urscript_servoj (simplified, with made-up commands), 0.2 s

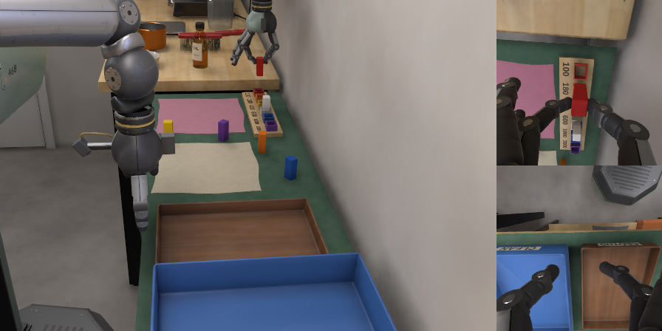R joints 136 55 -129 121 -78 21 45, 450 -309 160, 0 0 -100, -26 97 0, 52, tips 0 -35 145, 23 103 129, 0 34 147, -23 103 129. L joints 118 44 -142 50 -77 35 -78, 594 566 139, 1 -1 -100, 98 19 1, 14, tips 0 17 145, 23 -80 145, 0 -15 147, -23 -80 145. Torso joints 712. Base. Camera 667 -1041 664, -5 87 -49, 100 8 3
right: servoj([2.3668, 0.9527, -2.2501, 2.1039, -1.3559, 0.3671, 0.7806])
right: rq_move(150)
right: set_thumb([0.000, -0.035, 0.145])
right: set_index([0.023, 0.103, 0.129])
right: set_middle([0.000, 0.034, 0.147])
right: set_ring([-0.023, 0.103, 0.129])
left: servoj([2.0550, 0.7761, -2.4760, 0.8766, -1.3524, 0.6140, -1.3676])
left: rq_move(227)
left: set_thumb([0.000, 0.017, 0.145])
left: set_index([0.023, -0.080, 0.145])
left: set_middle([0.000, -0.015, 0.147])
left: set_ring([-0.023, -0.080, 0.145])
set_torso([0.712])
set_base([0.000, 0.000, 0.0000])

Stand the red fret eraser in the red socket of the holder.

left: servoj([2.0063, 0.8054, -2.4658, 0.8708, -1.3039, 0.5860, -1.3520])
left: rq_move(255)
left: set_thumb([0.000, 0.004, 0.140])
left: set_middle([0.000, 0.005, 0.138])
set_base([0.000, 0.000, -0.0001])
